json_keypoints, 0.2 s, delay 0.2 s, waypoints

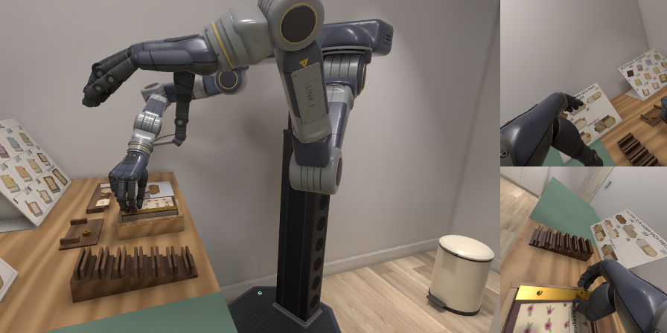R 501 -118 80, 9 7 -99, 78 61 11, 23, tips 18 28 124, 23 64 125, 7 68 125, -10 41 59, -21 40 54. L 599 177 338, 20 -45 -87, -73 52 -44, 96, tips 15 12 123, 21 -106 124, 4 -106 125, -13 -107 122, -28 -104 102. Base. Camera 781 568 371, -69 -67 -25, -70 71 2
{"right": {"points": [490.4, -125.9, 199.7, 484.3, -131.1, 78.1, 517.9, -104.9, 82.9], "thumb": [17.6, 28.0, 124.0], "index": [23.5, 64.1, 124.5], "middle": [6.9, 67.7, 125.2], "ring": [-9.9, 41.3, 59.3], "little": [-21.3, 39.7, 53.7]}, "left": {"points": [575.0, 231.4, 441.8, 556.8, 207.1, 312.0, 642.0, 147.2, 363.1], "thumb": [15.0, 12.0, 123.1], "index": [21.1, -105.6, 124.2], "middle": [4.0, -106.2, 125.3], "ring": [-12.6, -106.9, 121.5], "little": [-28.1, -104.4, 102.2]}, "base": [0.0, 0.0, 0.000]}

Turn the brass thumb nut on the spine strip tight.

{"right": {"points": [490.8, -127.1, 199.5, 484.4, -133.8, 77.7, 516.4, -102.1, 82.7], "thumb": [14.6, 26.7, 124.4], "index": [23.5, 66.6, 124.8], "middle": [7.4, 67.3, 125.1], "ring": [-9.9, 41.0, 64.4], "little": [-20.7, 38.6, 59.7]}, "left": {"points": [576.0, 231.7, 442.4, 556.4, 207.7, 312.7, 641.4, 146.9, 363.1]}, "base": [0.5, -0.3, 0.000]}
